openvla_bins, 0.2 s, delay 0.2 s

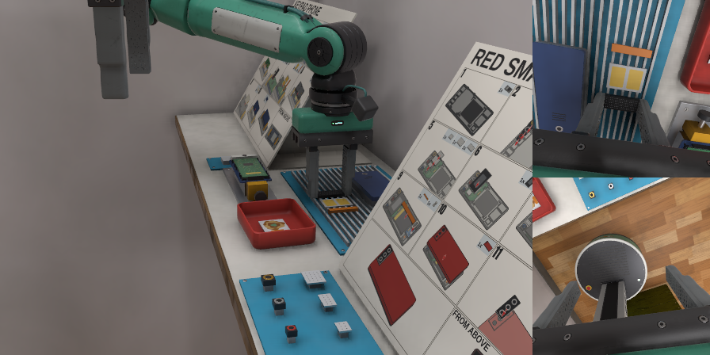R -125 -96 576, 0 94 33, 2 33 -94, 110. L 96 15 965, 0 94 33, -98 7 -19, 42. Camera 356, 0 -94 -33

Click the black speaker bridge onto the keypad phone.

128 128 128 128 128 128 255 125 115 125 128 128 128 73
